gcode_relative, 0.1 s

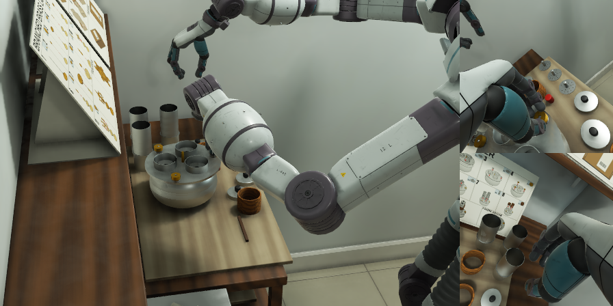R 800 -325 275, -1 0 -100, 100 6 -1, 32, tips 21 31 153, 34 84 155, 9 84 154. L 694 -78 160, 0 1 -100, -13 99 1, 12, tips 22 -43 153, 34 -76 155, 9 -74 155. Base. Camera 451 1608 1174, 10 -85 -52, -99 -12 1

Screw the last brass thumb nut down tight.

T2 G91 G1 X-0.2 Y-0.4 Z1.7 A0.0 B0.1 C8.4 S9.5
